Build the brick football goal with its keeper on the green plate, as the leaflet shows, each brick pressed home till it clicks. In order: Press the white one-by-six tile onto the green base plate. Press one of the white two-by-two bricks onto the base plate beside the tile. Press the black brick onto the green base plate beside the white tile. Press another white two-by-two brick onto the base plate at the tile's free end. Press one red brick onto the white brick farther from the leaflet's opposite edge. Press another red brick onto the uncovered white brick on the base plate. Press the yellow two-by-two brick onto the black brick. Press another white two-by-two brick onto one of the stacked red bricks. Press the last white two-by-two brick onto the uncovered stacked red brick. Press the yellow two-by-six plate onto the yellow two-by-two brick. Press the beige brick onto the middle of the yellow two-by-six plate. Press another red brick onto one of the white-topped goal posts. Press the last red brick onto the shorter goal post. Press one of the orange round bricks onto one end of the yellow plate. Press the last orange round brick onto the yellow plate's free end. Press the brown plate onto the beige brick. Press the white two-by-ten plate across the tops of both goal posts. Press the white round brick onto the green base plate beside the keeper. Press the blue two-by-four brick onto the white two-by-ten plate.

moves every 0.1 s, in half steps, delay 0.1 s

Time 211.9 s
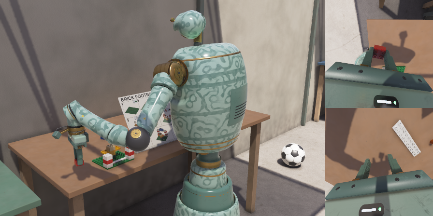C516 R548653803500600500407500464050e607577768 L416655571500600500449500586030e481618543

hold
hold
hold
hold
L504490505
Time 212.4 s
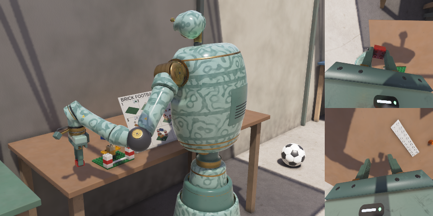C516 R547652803500600500407500464050e607577768 L417655570500600500449500586030e481618543

L509478516500498500500
L518476530500494500500
L528480541500492500500
L537484555502490499500e493482490
L540488565502488499500e487484494
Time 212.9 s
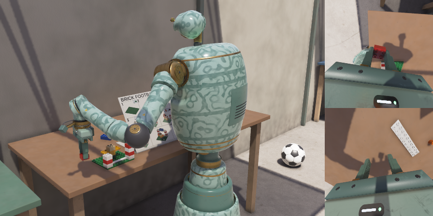C516 R547652803500600500407500464050e607577768 L421650578499600499445500583030e480613539

L541494569502486499500e482482497
L543500570502486499500e480484502
L543504568502488499500e477492507
L540508567502488499500e475500514
L535514558502488499500e479506519
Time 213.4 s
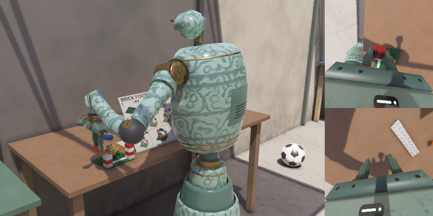C516 R547653803500600500407500464050e607577768 L433650597500600500435500576030e475609539

L527518546500492500500e488514521
L518522530502494499500e497520518
L509522514e506520513
L504516505e509516508
L501510502
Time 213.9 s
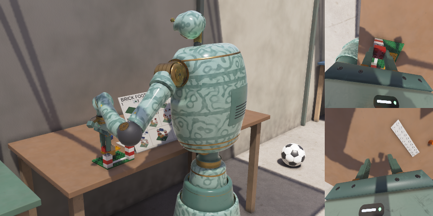C516 R547652803500600500407500464050e607577768 L438655606500600500430500572030e473613544

hold
L499502498
hold
hold
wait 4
L504502501498498501500
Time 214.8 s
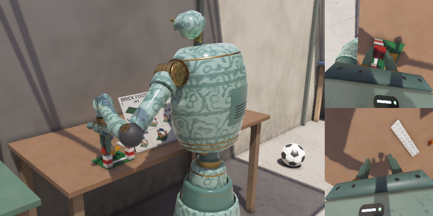C516 R547652803500600500407500464050e607577768 L438656606500600500431500572030e474614544

L508506499498496501500
L506506498500496500500
L502506499
L500506500
L500508500
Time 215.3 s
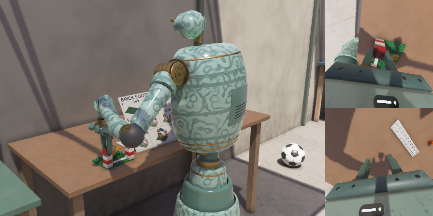C516 R547652803500600500407500464050e607577768 L439658606500600500429500570030e475615544

L500512500
L500516500
hold
hold
R489500497500504500500 L500504500
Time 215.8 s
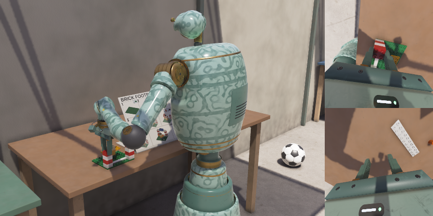C516 R547652803500600500407500464050e607577768 L439660606500600500429500570030e476616545

R479502494500510500500 L500498500500500500520
R468502491500516500500
R459500490500520500500 L502496499
R448500487500524500500 L502484499
R441502485500530500484 L501472502e486482494
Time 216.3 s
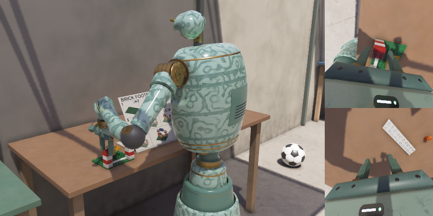C516 R539653801500600500403500477050e600580770 L439659606500600500429500570050e475615544

R438504484500530500500 L507466515e475480500
R439502486502530499500 L517468528e466478507
R439504486502530499500 L525482538e468490517
R438506484500530500500 L527494544e474504525
R438508484500530500500 L520502536
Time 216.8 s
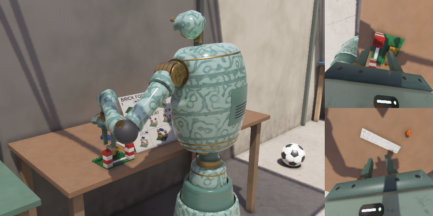C516 R524654798500600500400500503034e589583771 L442652612500600500429500570050e468611545

R441508485501530502500 L514502523
R441510485501530502500 L507502510
R438512484500528500500
R438518484500528500500 L500500500
R443524485500528500500
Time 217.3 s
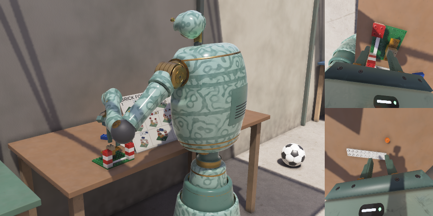C516 R506657793500600500405500531034e573587771 L446652617500600500429500570050e466612549

R454530487502524499500
R466532492503518501500
R479528494501510502500
R491522497500504500500
R497514499500502500500
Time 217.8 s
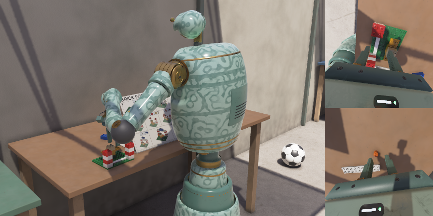C516 R495665791500600500413500549034e561592767 L446653617500600500429500570050e466613549

R499508498
R500502500
hold
hold
R506506494
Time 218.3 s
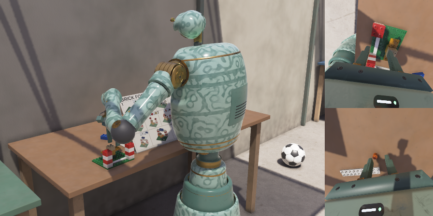C516 R494667791500600500413500550034e560593767 L446653617500600500429500570050e466613549

R512512490
R513514489
R510514491
R504520494
R501526497
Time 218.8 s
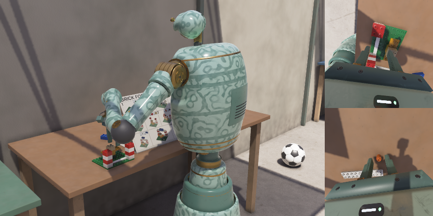C516 R497671788500600500413500550034e562595766 L446653617500600500429500570050e466613549

R502522499
R500512500
R500504500
hold
hold
R502500499500500500474
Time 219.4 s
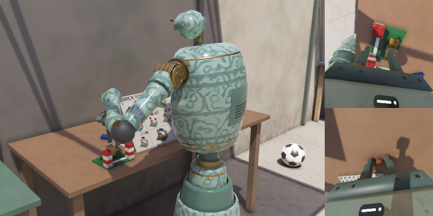C516 R497675788500600500413500550034e561597766 L446653617500600500429500570050e466613549

hold
hold
R500500500
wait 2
R500486500
R500472500
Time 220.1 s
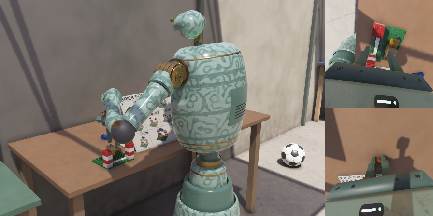C516 R497675788500600500413500550015e561597766 L446653617500600500429500570050e466613549

R500458500
R502450499
R502460499
R499474498
R500488500e501488504
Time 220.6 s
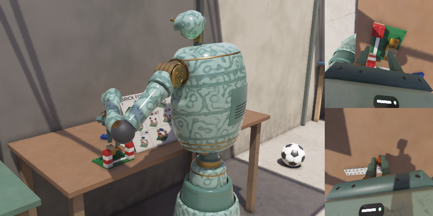C516 R497664788500600500413500550015e564592768 L446653617500600500429500570050e466613549

hold
R500498500
hold
R500498500 L500498500
R500490500e501498497 L500490500e485468492
R500476500e504490492 L502478499e474430483
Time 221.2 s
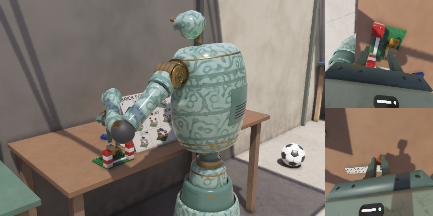C516 R497663788500600500413500550015e564590768 L446652617500600500429500570050e464610549

R500464500501500502500e503480489 L501466497e474412483
R502454499e503472489 L501454497e479410488
R502446499e503468489 L502446499e482414491
R502452499e500466487 L500450500e490430495
R499458498e496466489 L500456500e497440497
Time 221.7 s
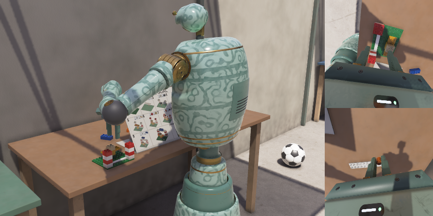C516 R497651788499600500413499550015e565583765 L446641617500600500429500570050e459587546

R499460498e496466489 L500458500e497446499
R500460500e497466490 L500458500e499450498
R500460500e499468490 L502460499e499452498
R502464499e499470490 L502466499e502456499
R502464499e496468489 L500464500e500454500
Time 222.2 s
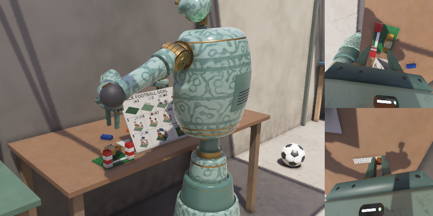C516 R497641788499600500413499550015e564575763 L446630617500600500429500571050e458575546

R500460500e496466489 L500458500e500450500
R500458500e496466489 L500456500e500450500
R500462500e494468489 L502462499e500450500
R499472498e493472485 L500470500e500454500
R502484499e494486487 L500484500e500468500
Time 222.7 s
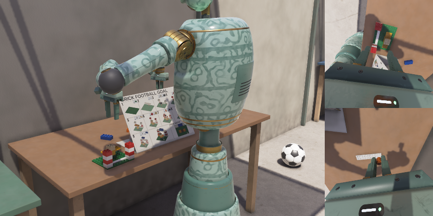C516 R497630788499600500413499550015e562565759 L446619617500600500429500571050e458560546

Re498500492 Le498486501
hold
hold
hold
hold
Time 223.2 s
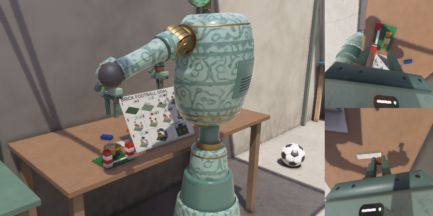C516 R497629788500600500413500550015e562565758 L446618617500600500429500571050e458558546

B500500502
B499500507
B499500516
B498499526
B497499534
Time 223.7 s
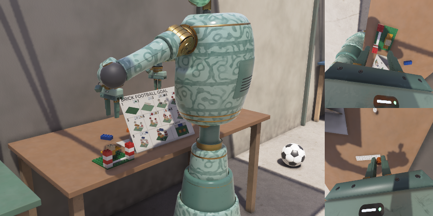C516 R492629786499600500412499547015e560565758 L447618613500600500427500568050e460558543

B497499542
B497498550
B496498557
R500500500 B495498563
B495498568
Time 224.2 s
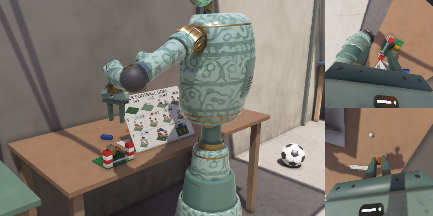C516 R467629771500600500405500530015e540565756 L455618593500600500415500553050e480558528

B494498572
B494498576
B494498579
B494498580
B494498580
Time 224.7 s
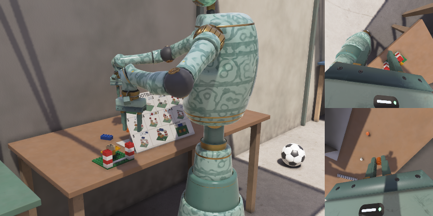C516 R436629738500600500400500501015e511565745 L475618564500600500404500527050e516558509

B494497579
B494497577
B495498574
B495498571
B495498566
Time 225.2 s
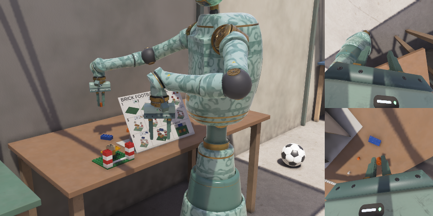C516 R413629693500600500405500469015e480565721 L506618541500600500400500495050e567558502

B496498560
L502498501 B496498554
B496499547
B497499539
B498499530
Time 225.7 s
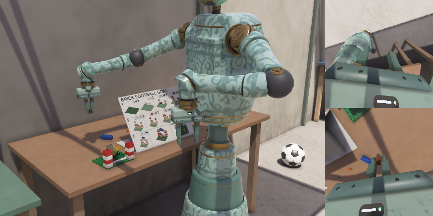C516 R407629665500600500412500452015e468565706 L526618532500600500403500477050e591558505

B498500521
B499500513
hold
hold
hold
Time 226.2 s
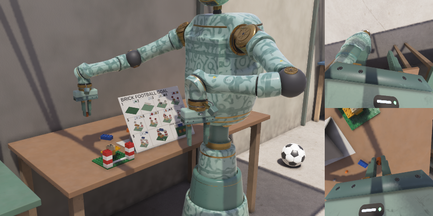C516 R406629656500600500415499447015e464565699 L533618530500600500404500471050e602558507

hold
hold
R508502497500504500500
R517504491500510500500
R527504487500516500500
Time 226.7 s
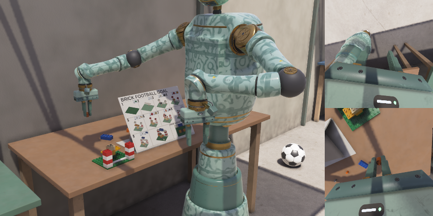C516 R407629656500600500414499449015e464565700 L533618530500600500404500471050e602558507

R536502482500520500500
R543500478500524500500
R549500475500528497500
R550504474500530497500
R552506472500530500500
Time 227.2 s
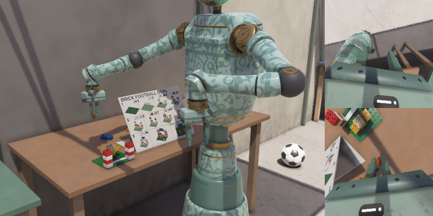C516 R420630649500600500404499473015e466567704 L533618530500600500404500471050e602558507

R552510472500530500500
R550514474500530497500
R550518474500528497500
R549522475500528500500
R549530475500528500500
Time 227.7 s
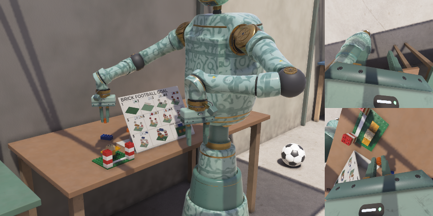C516 R432634642500600500400500498015e468570705 L533618530500600500404500471050e601558507

R548538474500528500500
R542552477500524500500
R538564481500522500500
R527566487500516500500
R515562493500508500500
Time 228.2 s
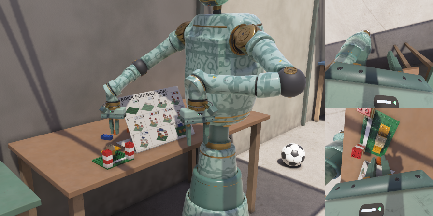C516 R444650636500600500403500522015e472578700 L533618530500600500404500471050e601558507

R507550498500504500500
R503534500
R500520500
R501512501
R501506501
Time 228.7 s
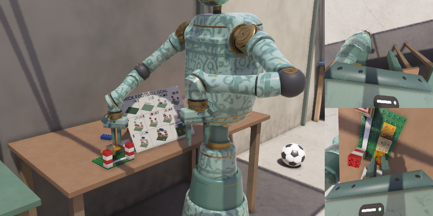C516 R445659635500600500403500524015e475582698 L533618530500600500404500471050e602558507

hold
hold
R494500506
R492502509
R493504507
R497504503
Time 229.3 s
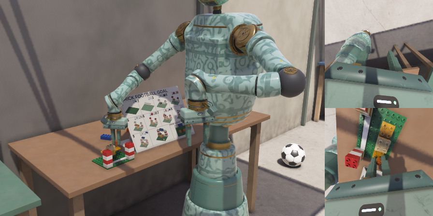C516 R444659636500600500403500524015e475582698 L533618530500600500404500471050e602558507

R500502500
R501502499
hold
hold
hold
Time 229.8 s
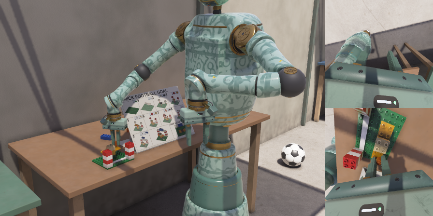C516 R444660636500600500403500524015e475582697 L533618530500600500404500471050e602558507

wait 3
R499502501
hold
R501504501
R501504501
hold
hold
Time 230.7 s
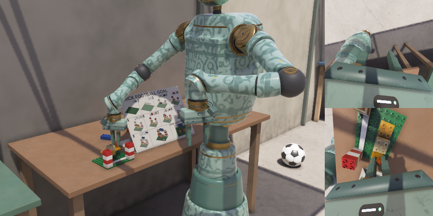C516 R443661637500600500403500524015e475583697 L533618530500600500404500471050e602558507

hold
R500500500
R500502500
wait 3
R500498500
R500494500
R501494499
hold
R501500499
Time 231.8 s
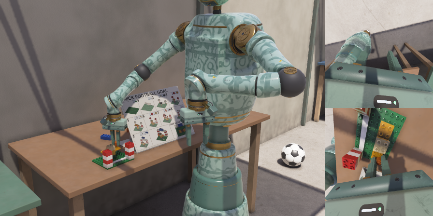C516 R443661636500600500403500524015e475583697 L533618530500600500404500471050e602558507

R500502500
R500504500
R500504500
hold
hold
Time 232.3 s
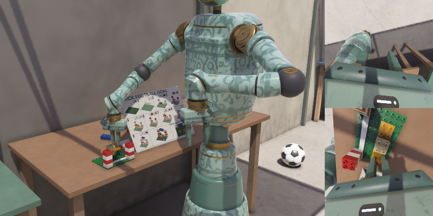C516 R443662636500600500403500524015e475583697 L533618530500600500404500471050e602558507

hold
R500500500
R500502500
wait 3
R503502500
hold
hold
R500502500
hold
hold
R500504500
R500506500
